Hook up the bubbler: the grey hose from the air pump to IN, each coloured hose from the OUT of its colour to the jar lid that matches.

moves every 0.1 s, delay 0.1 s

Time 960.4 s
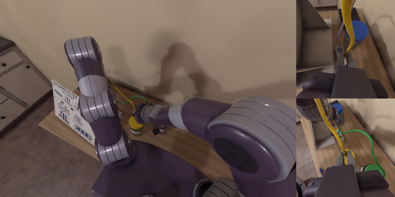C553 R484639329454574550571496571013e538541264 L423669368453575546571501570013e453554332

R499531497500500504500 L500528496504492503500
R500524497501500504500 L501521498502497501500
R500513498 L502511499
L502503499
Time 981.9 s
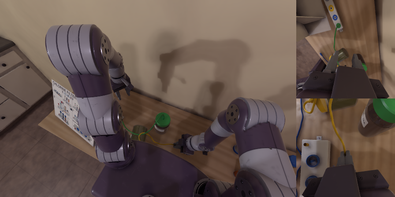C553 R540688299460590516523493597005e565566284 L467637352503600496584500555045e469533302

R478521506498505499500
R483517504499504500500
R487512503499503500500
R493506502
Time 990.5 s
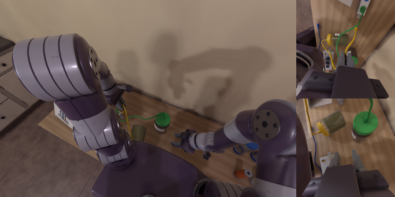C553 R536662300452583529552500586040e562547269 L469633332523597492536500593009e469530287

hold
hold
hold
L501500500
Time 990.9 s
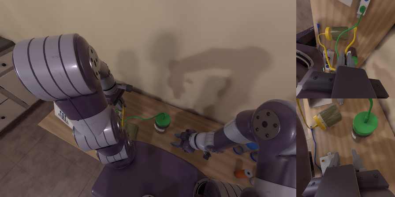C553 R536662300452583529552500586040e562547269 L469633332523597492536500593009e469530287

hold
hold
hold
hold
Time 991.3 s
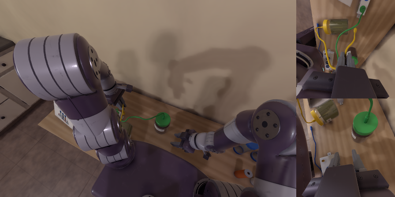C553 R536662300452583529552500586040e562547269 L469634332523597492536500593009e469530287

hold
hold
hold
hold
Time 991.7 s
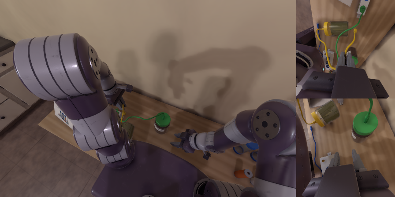C553 R536662300452583529552500586040e562547269 L469634332523597492536500593009e469530287

hold
hold
hold
hold
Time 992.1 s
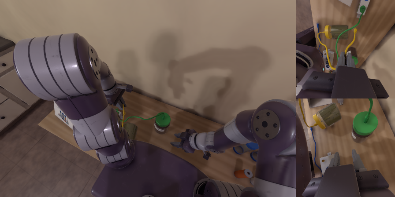C553 R536662300452583529552500586040e562547269 L469634332523597492536500593009e469530287

hold
hold
hold
hold
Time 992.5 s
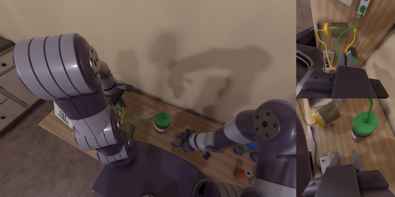C553 R536662300452583529552500586040e562547269 L469634332523597492536500593009e469530287

hold
hold
hold
hold
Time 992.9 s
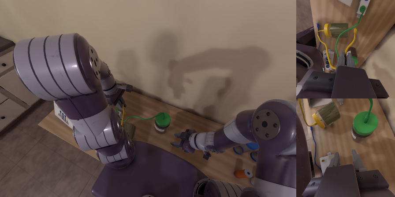C553 R536662300452583529552500586040e562547269 L469634332523597492536500593009e469530287

hold
hold
hold
hold
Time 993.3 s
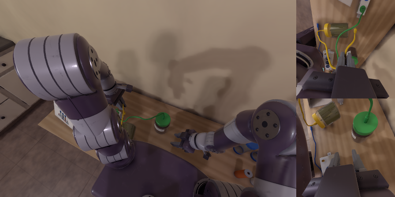C553 R536662300452583529552500586040e562547269 L469634332523597492536500593009e469530287

hold
hold
hold
hold
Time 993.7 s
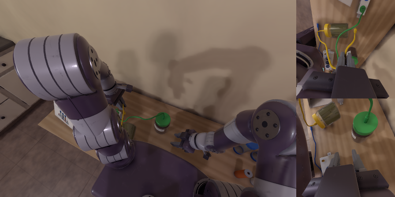C553 R536662300452583529552500586040e562547269 L469634332523597492536500593009e469530287

hold
hold
B499501500
B492503500
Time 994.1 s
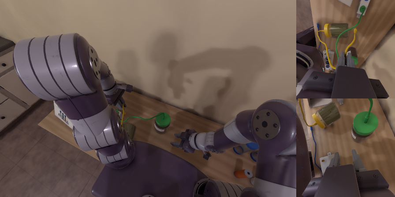C553 R536662300452583529552500586040e562547269 L469634332523597492536500593009e469530287

B482508500
B471513500
B460517500
B451521500
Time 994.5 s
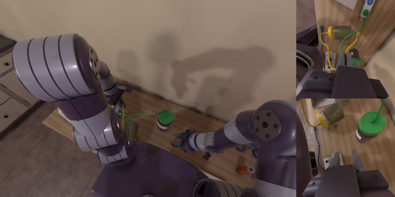C554 R535663299452583529552500586040e562547269 L468634331522597491536500593009e469530287

B446524500
B443526500
R500500501 B441526500
B441525500
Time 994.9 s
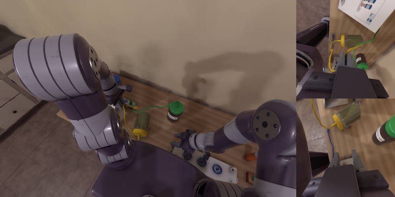C553 R536662300452583529552500586040e564547272 L469634332523597492536500593009e472530289

B444524501
L501499498 B450522501
B458519500
B467515500
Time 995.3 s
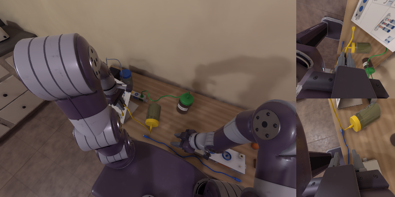C553 R536662301452583529552499586040e565547272 L469634332523597492536499593009e472530290

B478510500
B489505500
hold
hold
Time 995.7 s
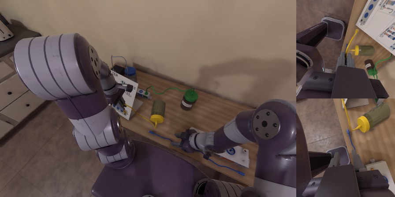C553 R537662301452583529552500586040e563547270 L470634332523597492536499593009e470530288

hold
hold
hold
hold
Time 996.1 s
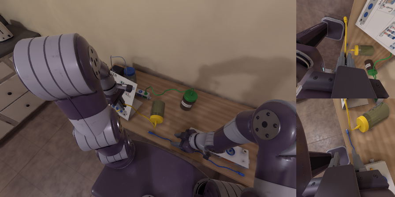C553 R536662300452583529552500586040e561547269 L469634332523597492536500593009e469530287

hold
hold
hold
hold
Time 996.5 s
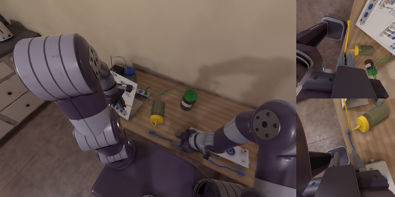C553 R536662300452583529552500586040e562547269 L469634332523597492536500593009e469530287

hold
hold
hold
hold
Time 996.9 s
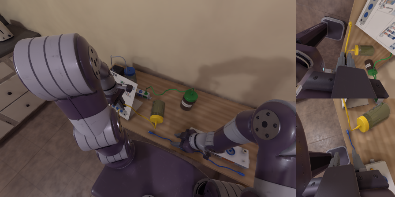C553 R536662300452583529552500586040e562547269 L469634332523597492536500593009e469530287

hold
hold
hold
hold
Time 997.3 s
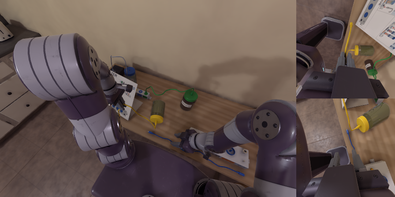C553 R536662300452583529552500586040e562547269 L469634332523597492536500593009e469530287

hold
hold
hold
R499504508505494502500 L502500501
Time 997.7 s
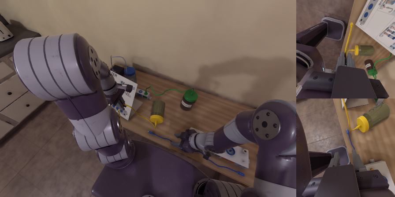C553 R536662300452583529552500586040e562547269 L469634332523597492536500593009e469530287

R497509516511489504500 L505501503
R497510519513487504500 L508502506
R497510518514487504500 L511503508
R496510517515488503500 L513504509
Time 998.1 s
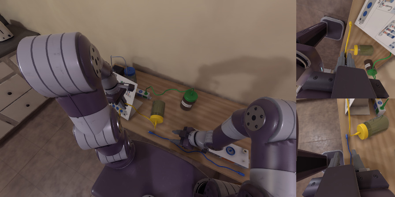C553 R535666307443576532538489592040e565553275 L471635334523597492536500593009e469530289

R496510516516489502500 L514504510
R496510515517490502500 L514504510
R495510515517491501500 L514504510
R495510514517492500500 L514504510
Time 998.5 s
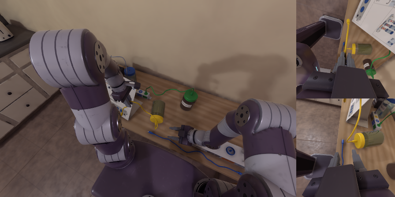C553 R533671314435565539523468592040e568564281 L477637338522597491536500593009e469531293

R495510512518493499500 L512504508
R495510512519494498500 L508502505
R495509511518495497500 L505500503
R495509509518495496500 L503500501
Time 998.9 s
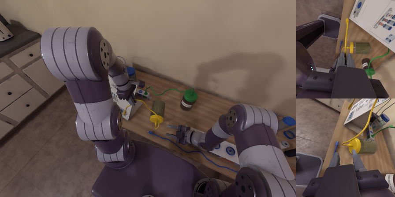C553 R530676319432555548513445582040e568574284 L482638341522597491536500593009e470532298

R494510508518495495500
R494510508518496494500
R494509507518497493500
R494509506518498493500e493520508
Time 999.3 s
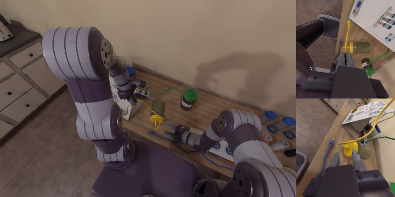C553 R528680323432547556502425566040e567583286 L482639342523597491536500593009e470532298

R494509505518498492500e493521511 Le500500499
R494509505517499491500e491520510
R494509504517499491500
R494509503517499490500e488520506 Le500500499
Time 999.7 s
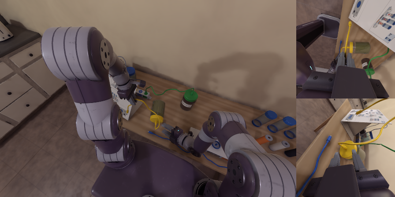C553 R525684326435539565490411544040e563591289 L482638342523597491536500593009e470532298

R494508502516500489500e486519506 Le500498500
R494508501515500489500e484518505 Le500498501
R493508500515500489500e483519505 Le500498501
R493509500515500488500e481519503 Le500499502
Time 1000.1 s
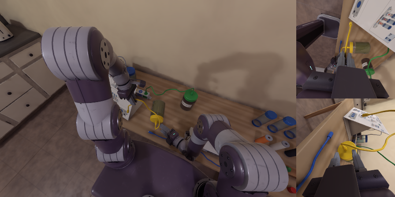C553 R522688328440533573475406522040e558600292 L482638342523597491536500593009e470532298

R494508500514500488500
R497504499508500493500
R499501499503501498500
hold
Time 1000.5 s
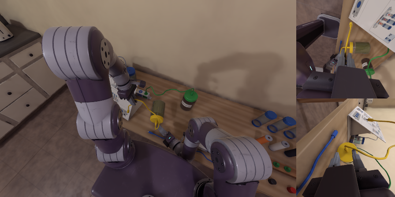C553 R520691328445528578463407507040e552607292 L482639342523597491536500593009e471532298

R500499499500500500500
hold
hold
hold
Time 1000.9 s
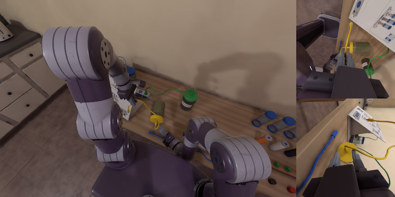C553 R520691328445528579463407507040e551607292 L482639342523597491536500593009e471532298

L500498498
hold
L500499499
hold
hold
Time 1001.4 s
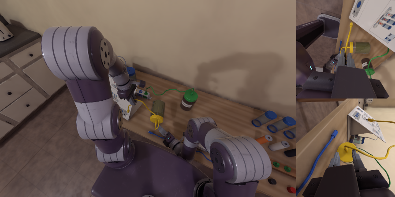C553 R520691328445528579463407507040e551607292 L482638342523597491536500593009e470532298

hold
R495501509500501500491
R489504520500502500490
R486506522
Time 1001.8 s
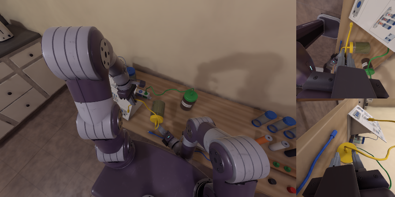C553 R518691331445528579463407507030e550607292 L482638342523597491536500593009e470532298

R487506517
R490505512
R493503508
R496501503
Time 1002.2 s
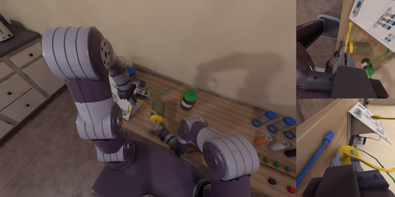C553 R513694338446528579463407508030e544609293 L482638342523597491536500593009e471532298

hold
hold
hold
hold
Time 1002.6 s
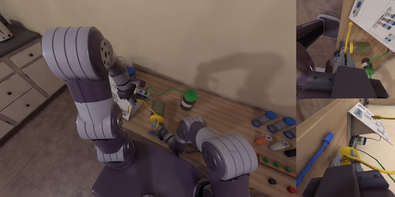C553 R512694339446528579463407508030e543610293 L482638342523597491536500593009e471532298

R500499499500500500470
hold
hold
hold
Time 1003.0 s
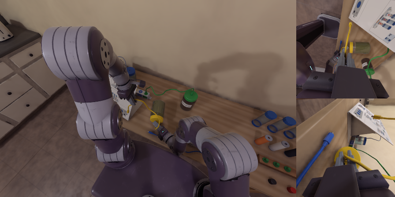C553 R512694339446528579463407508013e543610293 L482638342523597491536500593009e470532298

R502498499500499500500
R505496499499497501500
R507494499497496501500
R509491499496495501500
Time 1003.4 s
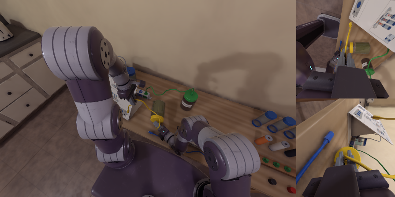C553 R513694339443530577463407509013e546609294 L482638342523597491536500593009e471532298

R510488499495493501500
R512485499493492501500
R510481497490494501500
R506478493487497501500
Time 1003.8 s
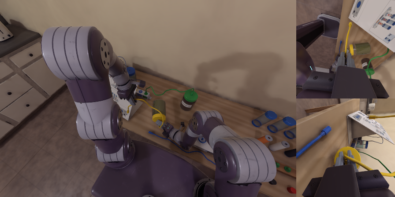C553 R518690338435537567463408515013e554601295 L482638342523597491536500593009e470532298

R503475489486499501500
R501475487486500502500
R500477491486501502500
R498479500486503501500
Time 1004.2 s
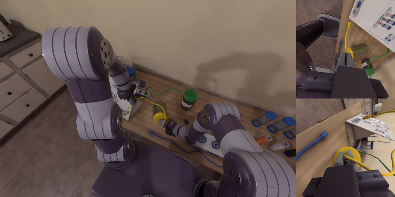C553 R519681334434550556464414535013e557585293 L482638342523597491536500593009e470532298

R495480507486505501500
R493482510487507502500
R493483511488508502500
R494484512489509503500
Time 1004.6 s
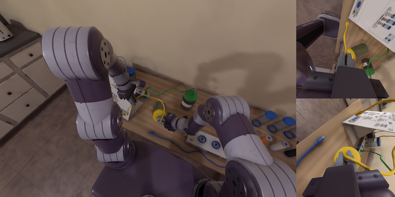C553 R517674337438561549469423556013e555573291 L482639342523597491536500593009e470532298

R496486512489509503500
R497488512490508503500
R498489511492507503500
R499490509494505502500
